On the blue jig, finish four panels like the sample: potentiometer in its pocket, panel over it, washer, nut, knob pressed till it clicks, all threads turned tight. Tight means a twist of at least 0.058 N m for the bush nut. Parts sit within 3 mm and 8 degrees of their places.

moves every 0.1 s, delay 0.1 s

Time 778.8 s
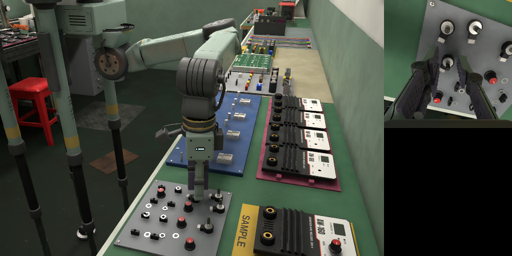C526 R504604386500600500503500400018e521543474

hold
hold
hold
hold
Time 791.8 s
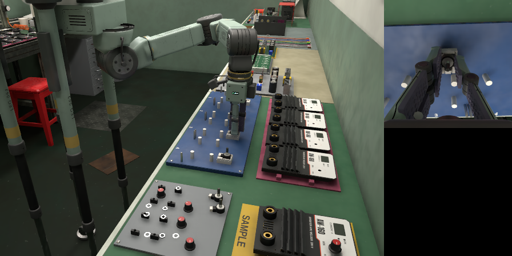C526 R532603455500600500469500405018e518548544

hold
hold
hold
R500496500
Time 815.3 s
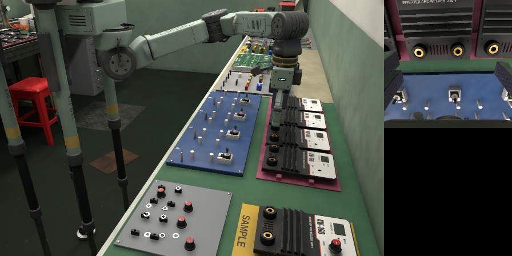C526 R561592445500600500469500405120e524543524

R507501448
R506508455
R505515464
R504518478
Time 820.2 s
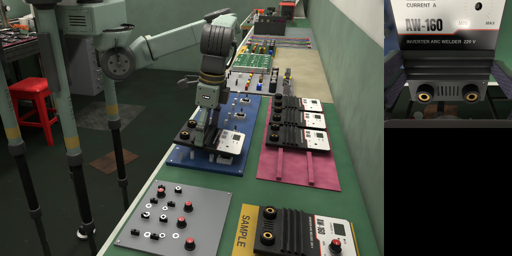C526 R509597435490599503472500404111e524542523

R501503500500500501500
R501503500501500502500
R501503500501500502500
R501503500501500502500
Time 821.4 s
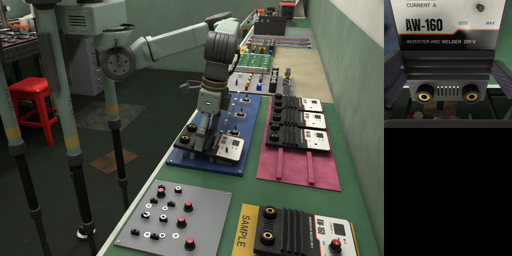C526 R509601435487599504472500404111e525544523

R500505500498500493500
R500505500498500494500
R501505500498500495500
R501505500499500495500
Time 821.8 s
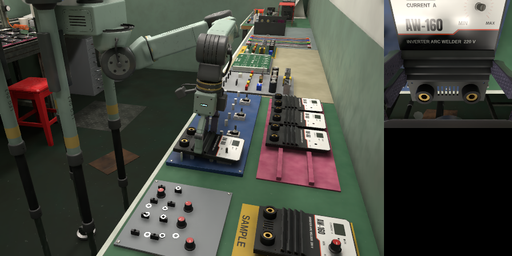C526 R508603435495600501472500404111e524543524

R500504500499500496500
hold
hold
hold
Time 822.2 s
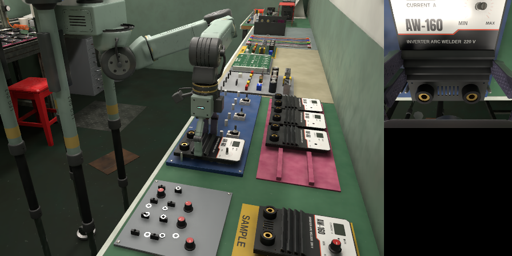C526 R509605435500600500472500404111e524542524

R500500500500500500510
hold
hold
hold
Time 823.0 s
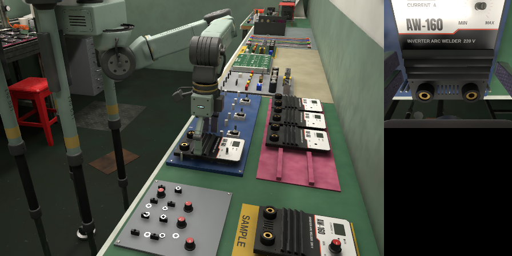C526 R509602435500600500472500404120e524541525

R519474506
R533483509
R544491512
R548498513
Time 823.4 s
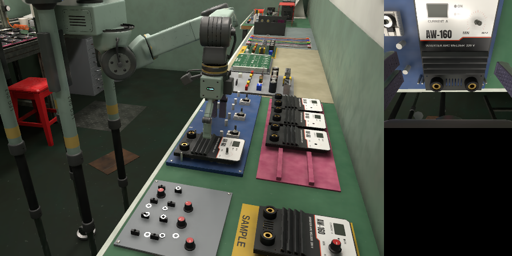C526 R519592438500600500472500404120e522539529

R551500514
R549500514
R550500514500499499500
R549501514
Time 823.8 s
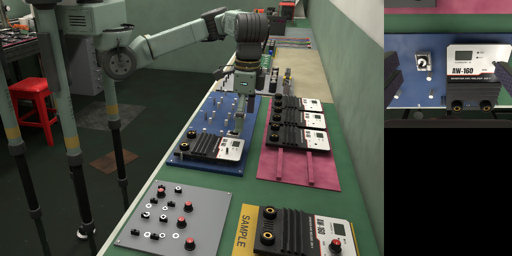C526 R542592444499600500472499404120e522543532

R549501514
R549501513
R548502513
R543508512
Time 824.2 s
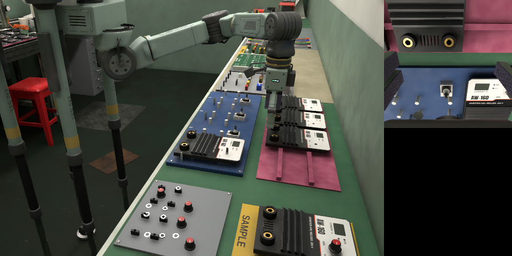C526 R561592449499600499473499404120e523545530

R534515509
R521518505
R509516501
R502510499
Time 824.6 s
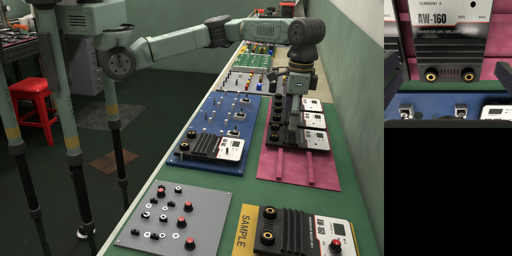C526 R573598453499600500473499404120e525549528

hold
hold
hold
R498505499
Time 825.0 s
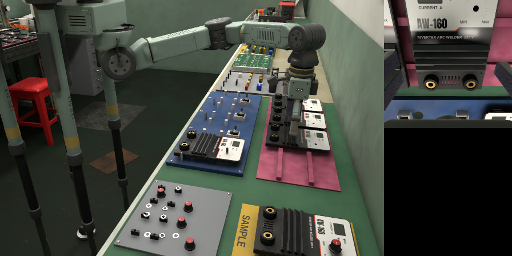C526 R573600453500600500473500404120e525549529

R497511497
R498515497
R499514498
R499512500
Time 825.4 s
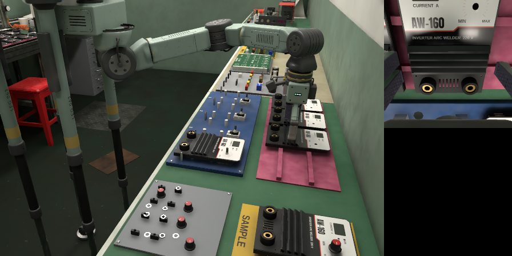C526 R572604452500600500473500404120e525551529

R499509500
R500505500
hold
hold
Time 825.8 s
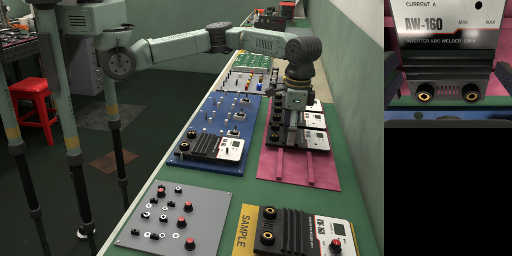C526 R572607452500600500473500404120e525553529

R500499500500500500480
hold
hold
hold
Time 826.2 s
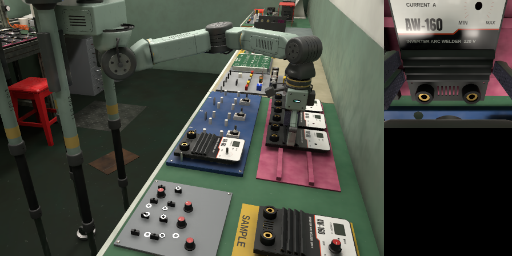C526 R572607452500600500473500404112e525553529

hold
hold
hold
hold
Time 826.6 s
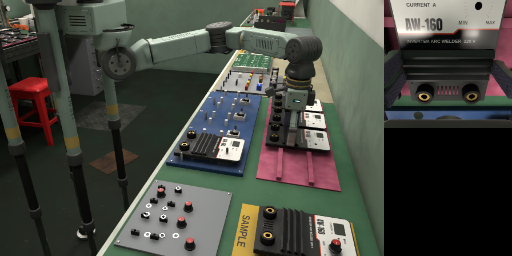C526 R572607452500600500473500404111e525553529

hold
hold
R500486500
R499472501
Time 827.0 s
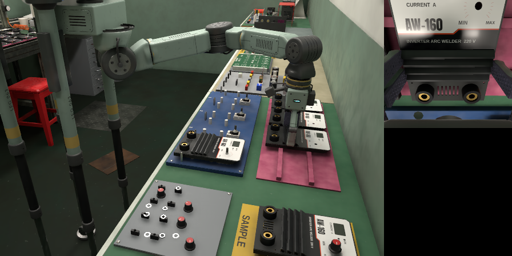C526 R572607452500600500473500404111e525552529

R497465501
R491469502
R475478507501500501500
R459487512501500502500
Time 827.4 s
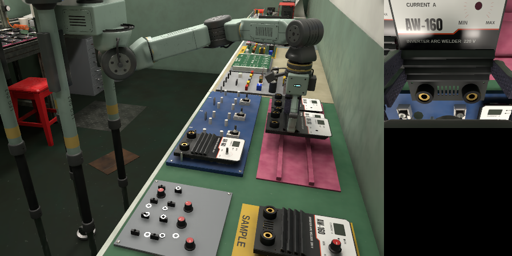C526 R569594452500600500473500404111e523545531

R450494515501500503500
R447498516501500504500
R445500516501501504500
R444499516501501504500
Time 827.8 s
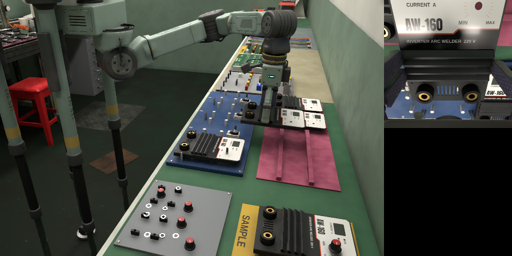C526 R549592459497600501473500404111e518544543

R445499515501500504500e486496524
R447501515501500504500e486496522
R454504513501500504500e488499519
R462508511e491503515
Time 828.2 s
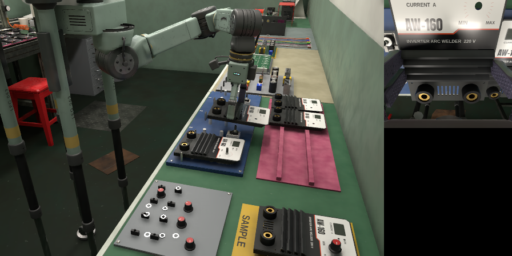C526 R526592465493600502472500404111e512543553

R478511506500500502500e496506508
R490513502e499507505
R498509500e501505501
R500503500e500501500
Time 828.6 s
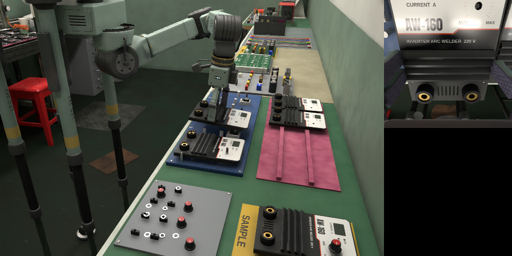C526 R518597468490600503472500404111e511545555

hold
hold
hold
R500500500500501501500
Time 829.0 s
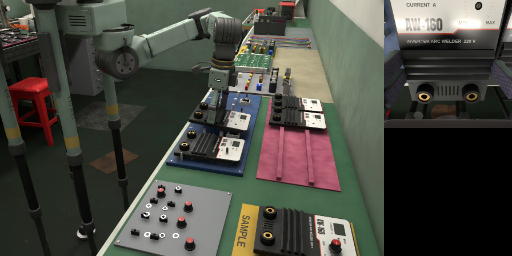C526 R518598468490599503472500404111e511545555

R500502500
R501503499500500502500
R501503499
R501503500501500502500
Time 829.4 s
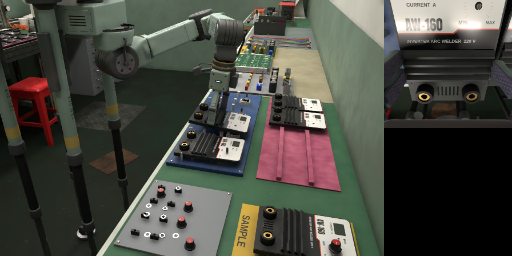C526 R518599467488599503472499404111e512546555

R501503500501500502500
R501503500
R500503500
R499502500
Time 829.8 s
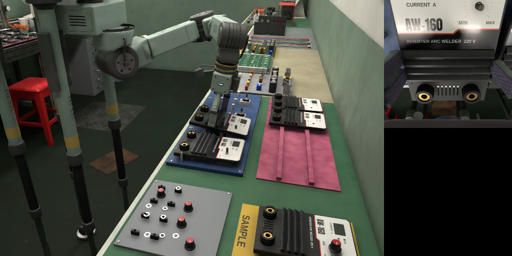C526 R519600467486599504472499404111e512547554

R498501501
R497501501
hold
R499502500499500497500
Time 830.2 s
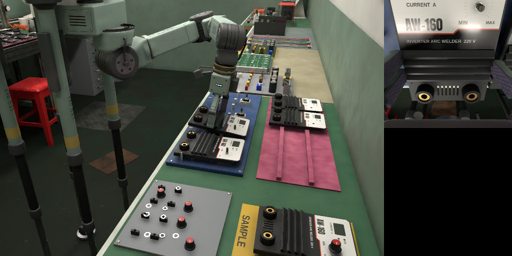C526 R518601468486599503472499404111e512547555

R499504500498500494500
R500505500498500493500
R501505500498500494500
R501505500499500495500
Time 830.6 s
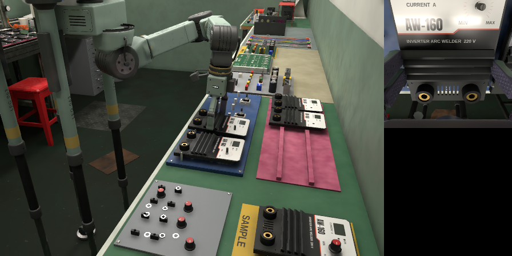C526 R518603468495600501472499404111e510547557

R500505500499500496500
R499503500499500497500
hold
R500500500
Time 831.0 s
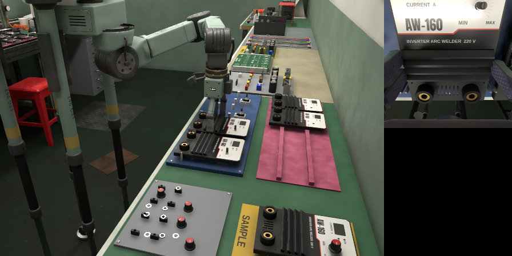C526 R518605468500600500472500404111e510548558

hold
R500501500500500501510
hold
hold
hold
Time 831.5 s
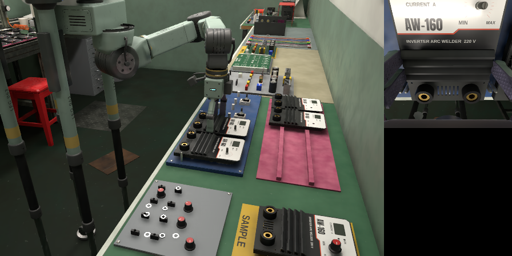C526 R518605468499600500472499404119e510548558

R500498500
R501488500
R502476501
R510471503
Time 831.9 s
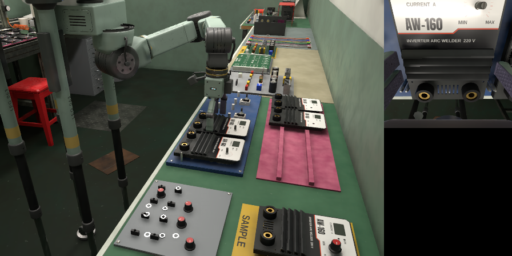C526 R518600468499600500472499404120e509546558

R521474506
R534483510500501500500
R544492513
R549498515
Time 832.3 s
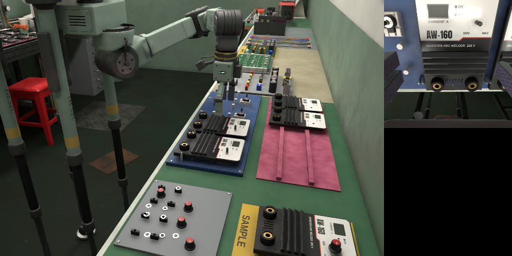C526 R528592471499600499471499404120e509545558

R551500515
R550501515501501499500
R550501515
R550501515
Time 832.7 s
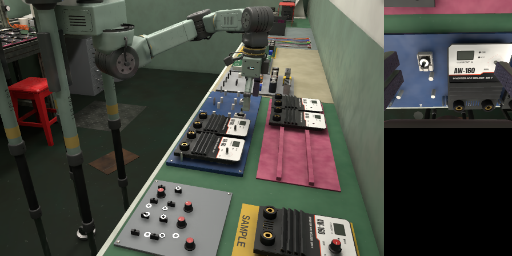C526 R549592477498600500470499405120e511547556

R552500515500500498500
R552501515
R550502515
R543509513500501499500
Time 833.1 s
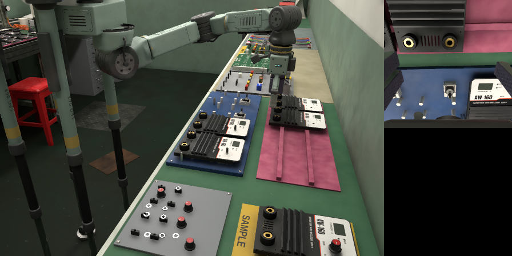C526 R571592483499600500470499405120e515548551

R535516510
R522518506
R511516502
R503510500
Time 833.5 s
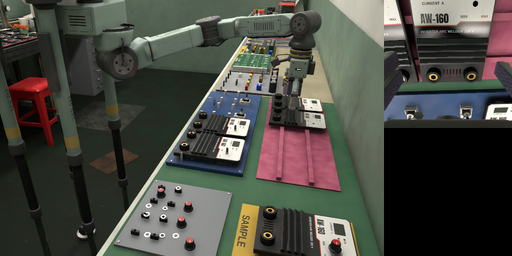C526 R583598487499600499469499405120e518552547

hold
R500501500
hold
R500501499
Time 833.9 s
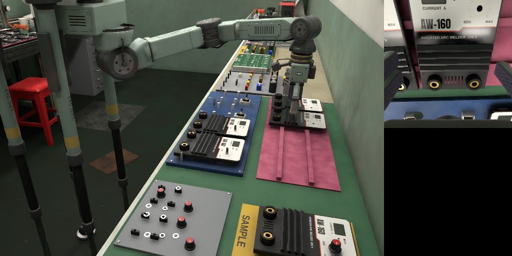C526 R584600487500600499469499405120e517552547

R498505497
R496510494501499499500
R496514495
R497514496
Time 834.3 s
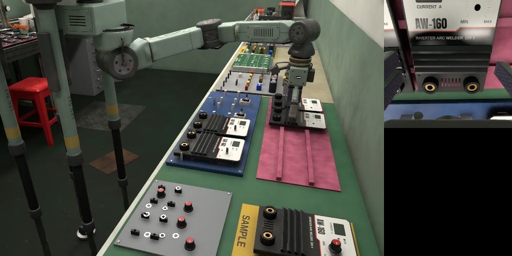C526 R582603485501600501470501405120e518553547

R499512498
R500510499
R500506500
hold
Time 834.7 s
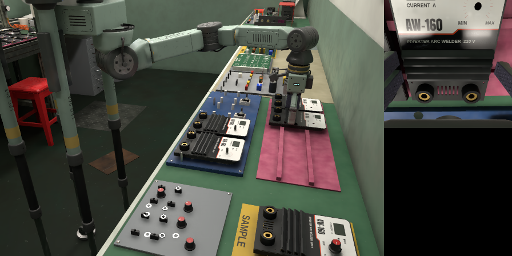C526 R582608485501600500470500405120e518555548

hold
R500500501500500500480
hold
R500500500
hold
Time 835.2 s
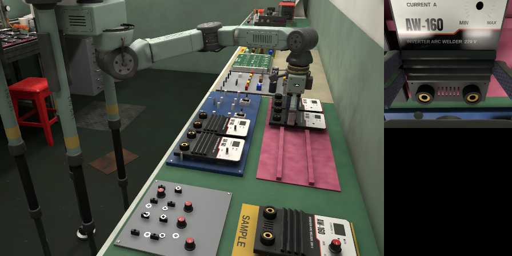C526 R582608485501600500470500405112e518555548

hold
hold
hold
hold
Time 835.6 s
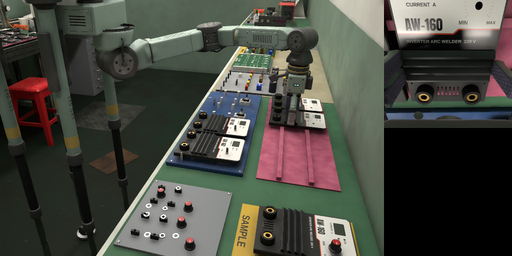C526 R582607485501600500470500405111e518555548

hold
hold
R500485500
R500471500
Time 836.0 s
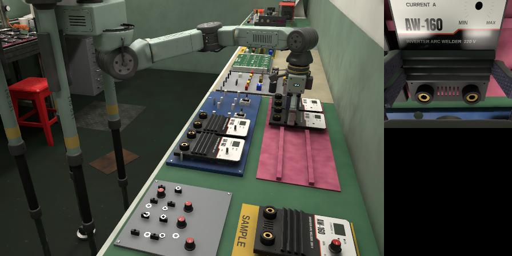C526 R582606485500600500470500405111e518555548

R497464501500500500500
R490468502
R474478507500500502500
R458486512501500503500
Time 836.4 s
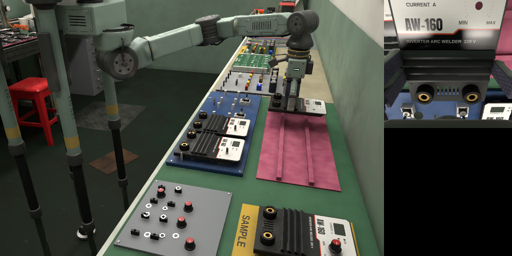C526 R577593486500600500470500405111e515548550

R449495514501499503500
R445498515501499503500e472488533
R445500515500500504500e469481530
R445499515500500504500e469485528
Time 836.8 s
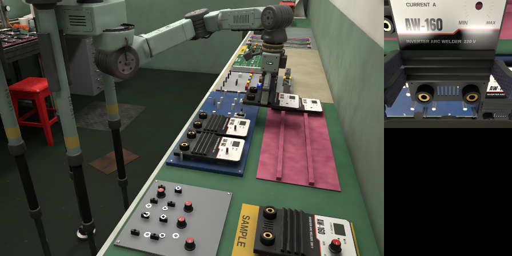C526 R555592492497600502471501404111e504543563

R444500515501499504500e470494527
R445501515501499504500e471499525
R451504514501499504500e474502522
R461507511500500504500e479504517
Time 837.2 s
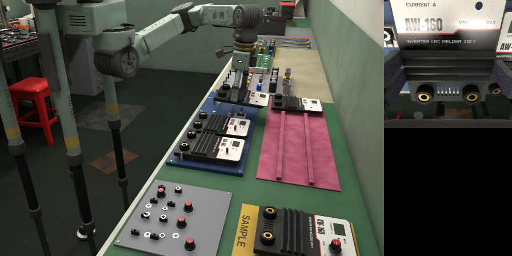C526 R533593499493600503472501404111e492542574

R477512506
R491513502
R498509500
hold
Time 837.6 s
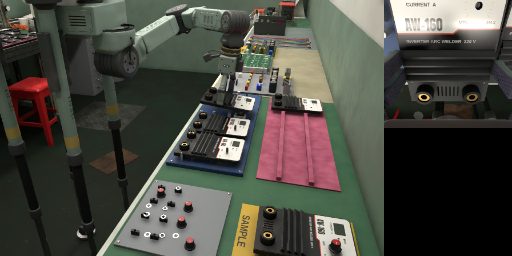C526 R527598500490599503472500404111e489544577

hold
hold
R500500499
R500502499
R501504499501499500500
